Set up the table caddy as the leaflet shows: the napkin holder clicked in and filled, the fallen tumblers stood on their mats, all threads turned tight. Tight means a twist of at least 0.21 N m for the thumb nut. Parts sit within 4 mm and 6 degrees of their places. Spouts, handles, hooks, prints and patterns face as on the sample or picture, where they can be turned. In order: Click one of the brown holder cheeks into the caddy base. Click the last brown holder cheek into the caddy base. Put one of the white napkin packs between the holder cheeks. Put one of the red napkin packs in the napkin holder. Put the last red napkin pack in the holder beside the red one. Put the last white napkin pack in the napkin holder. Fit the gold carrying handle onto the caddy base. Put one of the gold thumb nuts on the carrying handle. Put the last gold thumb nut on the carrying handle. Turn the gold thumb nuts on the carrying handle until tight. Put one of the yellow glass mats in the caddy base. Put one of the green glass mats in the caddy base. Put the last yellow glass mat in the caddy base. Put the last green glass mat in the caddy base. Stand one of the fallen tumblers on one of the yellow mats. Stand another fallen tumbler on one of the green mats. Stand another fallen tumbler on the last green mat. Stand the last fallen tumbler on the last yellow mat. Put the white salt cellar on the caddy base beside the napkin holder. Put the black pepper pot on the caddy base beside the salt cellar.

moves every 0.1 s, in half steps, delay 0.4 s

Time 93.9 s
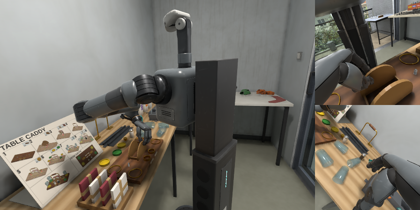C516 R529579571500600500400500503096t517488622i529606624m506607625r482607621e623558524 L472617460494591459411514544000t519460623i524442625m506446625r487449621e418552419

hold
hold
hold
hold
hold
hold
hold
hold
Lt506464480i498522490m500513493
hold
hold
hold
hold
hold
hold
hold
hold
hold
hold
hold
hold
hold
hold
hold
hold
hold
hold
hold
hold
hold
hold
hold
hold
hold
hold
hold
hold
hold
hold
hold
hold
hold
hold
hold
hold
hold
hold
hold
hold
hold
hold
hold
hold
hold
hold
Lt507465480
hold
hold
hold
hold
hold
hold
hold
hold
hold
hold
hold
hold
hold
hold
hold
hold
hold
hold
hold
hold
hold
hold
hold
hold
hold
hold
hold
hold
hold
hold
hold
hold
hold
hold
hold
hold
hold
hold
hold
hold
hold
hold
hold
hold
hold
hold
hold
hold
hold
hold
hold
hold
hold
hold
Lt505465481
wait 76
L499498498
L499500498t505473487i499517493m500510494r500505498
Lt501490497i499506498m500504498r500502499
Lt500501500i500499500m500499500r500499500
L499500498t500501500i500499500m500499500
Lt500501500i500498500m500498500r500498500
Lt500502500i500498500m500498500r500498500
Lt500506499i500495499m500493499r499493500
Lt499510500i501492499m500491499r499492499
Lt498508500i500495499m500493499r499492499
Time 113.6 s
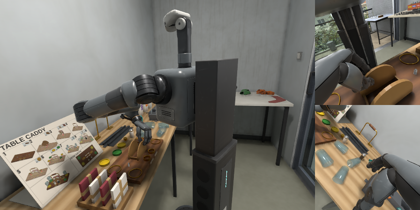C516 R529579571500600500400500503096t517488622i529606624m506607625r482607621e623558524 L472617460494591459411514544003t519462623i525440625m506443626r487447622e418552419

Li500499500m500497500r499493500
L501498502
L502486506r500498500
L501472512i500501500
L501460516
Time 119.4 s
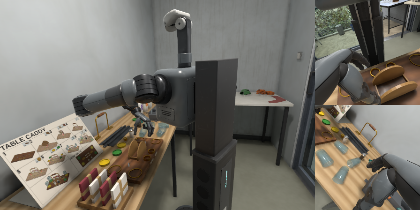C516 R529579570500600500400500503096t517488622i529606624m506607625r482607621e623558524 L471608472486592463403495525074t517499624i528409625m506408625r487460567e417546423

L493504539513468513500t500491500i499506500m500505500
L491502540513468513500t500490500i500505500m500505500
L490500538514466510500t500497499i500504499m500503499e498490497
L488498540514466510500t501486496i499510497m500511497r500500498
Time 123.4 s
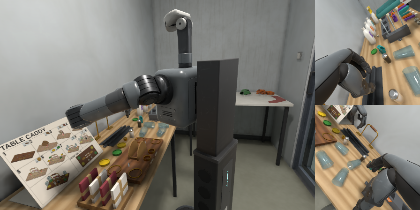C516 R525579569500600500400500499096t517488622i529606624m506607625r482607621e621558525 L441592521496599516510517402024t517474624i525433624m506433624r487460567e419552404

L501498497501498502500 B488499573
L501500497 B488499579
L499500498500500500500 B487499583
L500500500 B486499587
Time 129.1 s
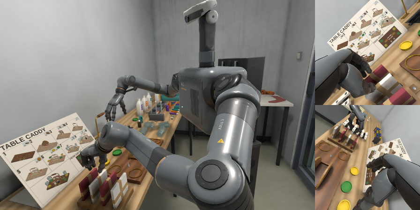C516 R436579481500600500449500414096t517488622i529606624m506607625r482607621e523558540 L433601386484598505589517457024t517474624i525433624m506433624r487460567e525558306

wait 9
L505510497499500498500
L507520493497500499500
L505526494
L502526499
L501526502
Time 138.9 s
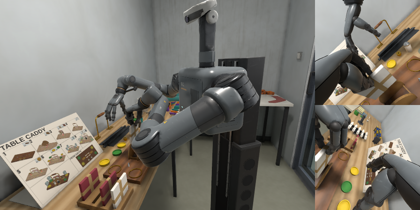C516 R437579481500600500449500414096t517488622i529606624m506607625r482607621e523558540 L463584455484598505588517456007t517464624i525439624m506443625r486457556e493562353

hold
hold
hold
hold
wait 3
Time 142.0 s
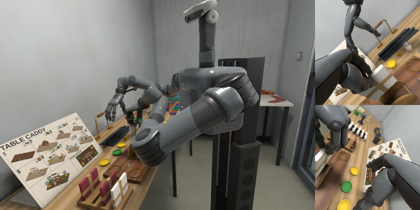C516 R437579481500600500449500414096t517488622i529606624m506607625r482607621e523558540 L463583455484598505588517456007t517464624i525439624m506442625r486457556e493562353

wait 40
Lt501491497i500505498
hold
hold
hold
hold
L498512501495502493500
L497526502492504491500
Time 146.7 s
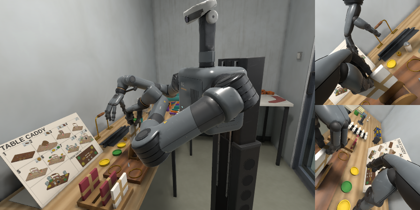C516 R437579481500600500449500414096t517488622i529606624m506607625r482607621e523558540 L463583455484598505588517456007t517464624i525440624m506442625r486457556e493562353

L495536503493502493500
L494542502
L492544503e503506498
L492544503
L491538504500502500500
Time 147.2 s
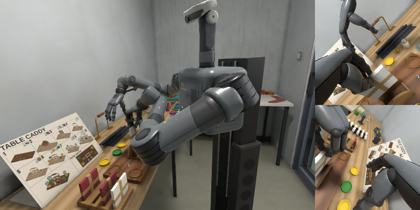C516 R437579481500600500449500414096t517488622i529606624m506607625r482607621e523558540 L463587455488599502588512454007t517465623i525440624m506442625r486457556e493562354

L491532504
L494518502500500500500
hold
hold
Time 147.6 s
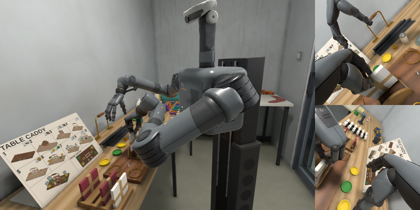C516 R437579481500600500449500414096t517488622i529606624m506607625r482607621e523558540 L461595456489599501588511455007t517464623i525440624m506442625r486457556e494563354

hold
hold
hold
hold
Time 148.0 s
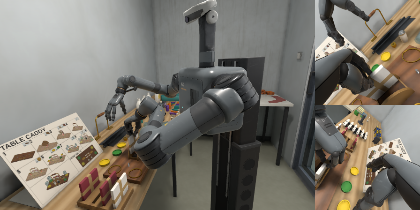C516 R437579481500600500449500414096t517488622i529606624m506607625r482607621e523558540 L460600456489599501588510454007t517464623i525440624m506442625r486457556e494565354

hold
Lt501490497i500503499
hold
hold
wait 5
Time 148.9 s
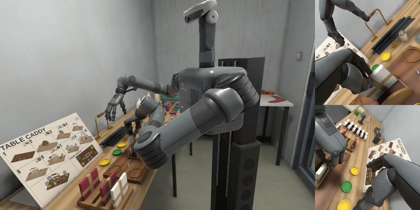C516 R437579481500600500449500414096t517488622i529606624m506607625r482607621e523558540 L460600456489599501588510454007t517464623i525439624m506442625r486457556e494565354

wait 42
Lt502490498m500506497
hold
hold
hold
hold
hold
hold
hold
hold
hold
hold
hold
hold
Lt500490496
hold
hold
hold
hold
hold
hold
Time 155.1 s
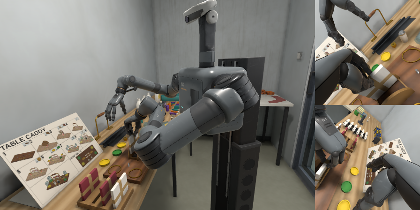C516 R437579481500600500449500414096t517488622i529606624m506607625r482607621e523558540 L460600456489599501588510454007t517464624i525439624m506443624r486457556e494565354

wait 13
L500508500
L500518500
L500522500498498501500
L500522500
L500522500
L500520500
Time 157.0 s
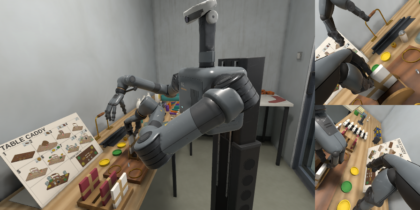C516 R437579481500600500449500414096t517488622i529606624m506607625r482607621e523558540 L460600456489599501588510454007t517464623i525439624m506443624r486457556e494565354

L499512498499498498500
hold
L500500500500500500500
hold
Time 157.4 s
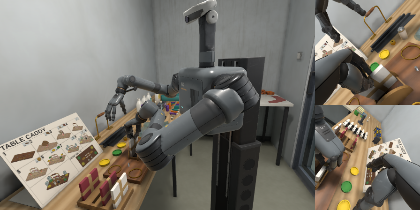C516 R437579481500600500449500414096t517488622i529606624m506607625r482607621e523558540 L460605456488599500589510455007t517464623i525439624m506443624r486457556e495566355

hold
hold
hold
hold
hold
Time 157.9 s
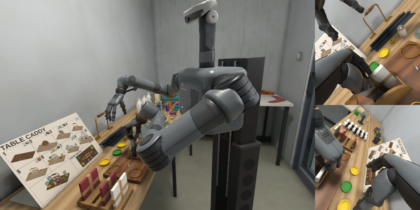C516 R437579481500600500449500414096t517488622i529606624m506607625r482607621e523558540 L460607456489599499589510455007t517464623i525439624m506443624r486457556e496567355

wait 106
Rt500510501i500496501m500496499r500495500 Lt500494499i500502500m500503499
Rt500515501i499490501m500490499r501489500 Lt500499500i500501500m500501500
Rt500516501i499489501m500489500r501488500 Lt500501500i500499500m500499500
Rt500513500i499491499m500487500r501488500 Lt500501500i500498500m500498500
Rt500512500i499491499m500487500r501488500 Lt500502500i500497500m500498500
Rt500507500i499490500m500488500r501488500 Lt500502500i500497500m500497500
Rt500504500i500499500m500499500r500495500 Lt500506500i500496500m500494500r500501503
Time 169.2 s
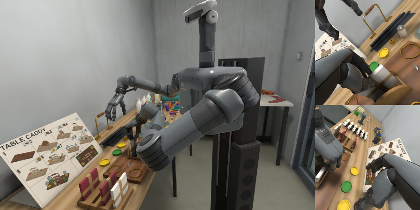C516 R437579481500600500449500414082t517499623i528597626m506600624r483599621e523558540 L460607456489599499589510455008t517465624i525439624m506442625r486457556e496567355

Rt501511499i500496500m500499500r500496500 Lr500502506
Rt500501500i500497500m500496500r500497500 Li500499501r500503507
Ri500495500m500495500 Li500501501r500502506
Rt500497501i500499500m500499500r500498500 Lr500501505
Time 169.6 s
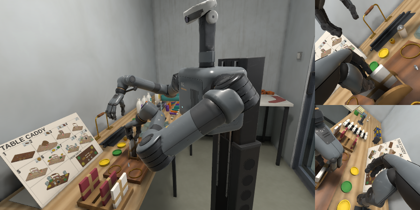C516 R437579481500600500449500414056t517512623i527585625m506585624r484584621e523558540 L460607456489599499589510455014t517468624i525435624m506439625r486457556e496567355

Rt500509500i500495500m500499500 Lr500500503
R500492500t500499500i500499500 L500494500
R500474500i500499500m500498500 L500480500
R500458500t500495500 L497466492499498498500t500501500i500498500m500498500
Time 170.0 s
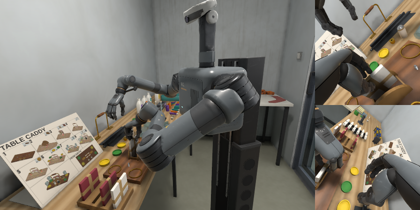C516 R437579481500600500449500414051t517514623i527582625m506582625r484581621e523558540 L460607456489599499589510455021t517472624i525434625m506435625r487460564e496567355

R500452500 L488458479500496493500
R502460499 L478458457501494487500m500499500e496480469
L461468429505492482500e503482444
R499494498 L451480407508492480500
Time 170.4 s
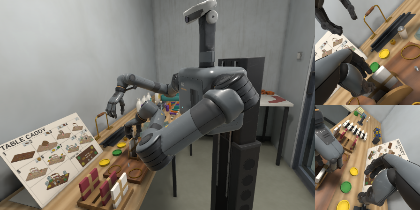C516 R437576481500600500449500414049t517515624i527580625m506581625r484580621e522558540 L460604456489599499589510455021t517472624i525434625m506434625r487460566e495567355

L448490400509496484500
L448496400509500492500
L452498405509504499500
L452500409508506504500
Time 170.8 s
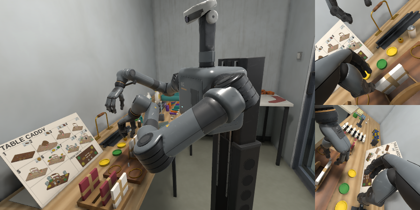C516 R437569481500600500449500414050t517514624i527580625m506581625r484580621e520555541 L454596445499600501592501460023t517473624i525433625m506433625r487460566e495563348

L453502411506506508500
L452504409505506511500e541486440
L451508407501504516500e542486445
L450516406498502518500
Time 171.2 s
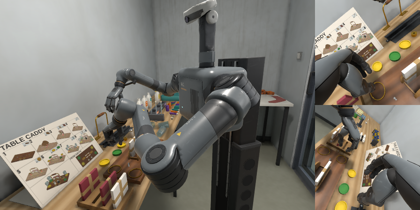C516 R436569481500600500449500414050t517514624i527580625m506581625r484580621e519555541 L443595425504600508591500459023t517473624i525433625m506433625r487460566e502562331

L452524409495500518500
L455528420494496516500
L461524437493494512500
L475518459496496508500
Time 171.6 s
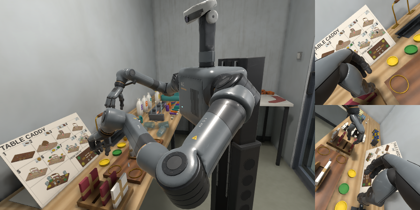C516 R436569481500600500449500414050t517514624i527580625m506581625r484580621e520555541 L433596405495599510589509455023t517473624i525433625m506433625r487460566e510560318

L488508482
L498504497498500501500
hold
hold
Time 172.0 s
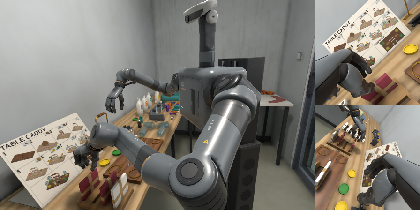C516 R436569481500600500449500414050t517514624i527580625m506581625r484580621e520555541 L423601389485599506589516457023t517473624i525433625m506433625r487460566e517560313

L502510503498500501500
L502520503
L502528503497500499500
L501526502
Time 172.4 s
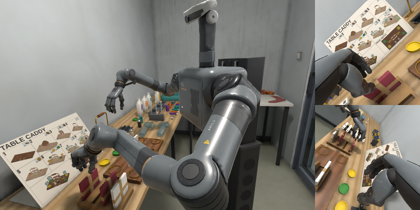C516 R437569481500600500449500414050t517514624i527580625m506581625r484580621e520555541 L422602388484598505589517457023t517473624i525433625m506433625r487460566e517561313

L502526499
L502522499
R502500499 L500514500
L500504500
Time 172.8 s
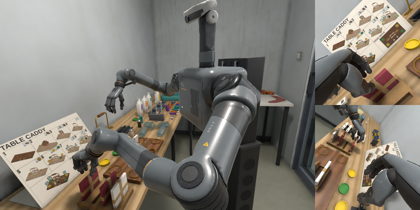C516 R437569481500600500449500414050t517514624i527580625m506581625r484580621e520555541 L423607389483599504588517456023t517473624i525433625m506433625r487460566e518562314

hold
Lt500496500i500504500m500503500
R500500500 Lt500494500i499506500m500506500
Lt500494500i499507500
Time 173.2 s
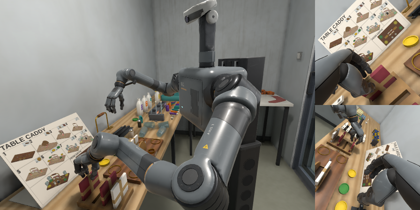C516 R437569481500600500449500414050t517514624i527580625m506581625r484580621e520555541 L423611389483599504588516456023t517473624i525433625m506433625r487460566e518565315

Lt500494500i499507500m500506500
Lt500495500i499507500m500506500
Lt500499499i500502499m500506499
Lm500506500
Lt501495499i500505499m500501500
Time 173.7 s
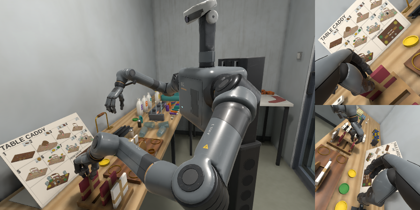C516 R437569481500600500449500414050t517514624i527580625m506581625r484580621e520555541 L423610389483599504588516456013t517468624i525438625m506438625r487460566e518565315

Lt501490498i499507499m500501499r500500499
Lt501486496i499508498m500503497r500500497
Lt501486496i499509497m500505497
Lr500500497
